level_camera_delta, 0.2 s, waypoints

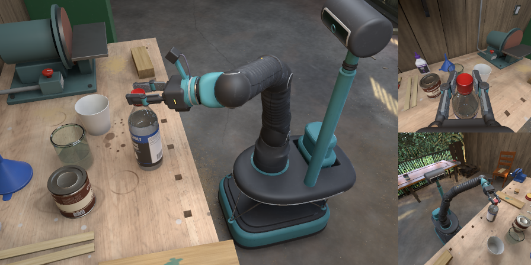R -154 485 645, -95 21 23, 24 -1 97, 32. Camera 1609, -1 69 72, 100 1 0

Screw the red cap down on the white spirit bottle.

R500501500499527500519
